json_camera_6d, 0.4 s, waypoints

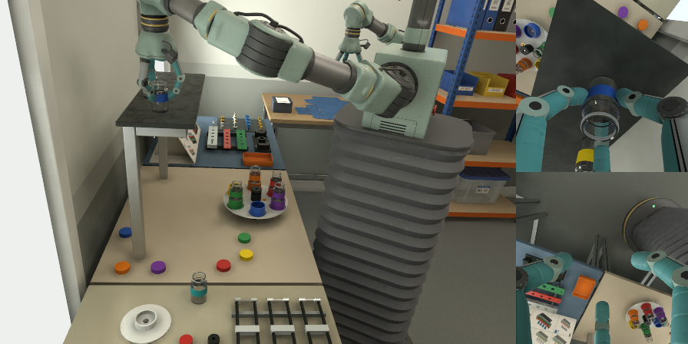R 367 -410 1606, -7 89 44, -4 44 -90, 73, tips 0 -44 146, 39 22 146, -38 22 146. L -241 -194 935, -8 83 55, -45 46 -77, 34, tips 0 25 146, 22 -13 146, -20 -12 146. Base. Camera 1539, 7 -89 -44
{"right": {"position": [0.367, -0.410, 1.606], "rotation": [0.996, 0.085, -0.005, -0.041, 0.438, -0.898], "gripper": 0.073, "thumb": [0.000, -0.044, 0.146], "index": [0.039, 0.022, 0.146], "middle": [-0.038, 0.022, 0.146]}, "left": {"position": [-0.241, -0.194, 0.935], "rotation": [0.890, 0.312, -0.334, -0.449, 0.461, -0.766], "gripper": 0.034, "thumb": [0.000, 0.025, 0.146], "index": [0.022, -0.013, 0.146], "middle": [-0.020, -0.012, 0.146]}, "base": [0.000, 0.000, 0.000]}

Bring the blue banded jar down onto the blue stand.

{"right": {"position": [0.367, -0.410, 1.606], "rotation": [0.996, 0.086, -0.004, -0.041, 0.438, -0.898], "gripper": 0.073, "thumb": [0.000, -0.045, 0.146], "index": [0.040, 0.023, 0.146], "middle": [-0.038, 0.022, 0.146]}, "left": {"position": [-0.160, -0.209, 0.953], "rotation": [0.890, 0.311, -0.334, -0.448, 0.461, -0.766], "gripper": 0.019, "thumb": [0.000, 0.013, 0.141], "index": [0.008, -0.005, 0.139], "middle": [-0.007, -0.003, 0.139]}, "base": [0.000, 0.000, 0.000]}
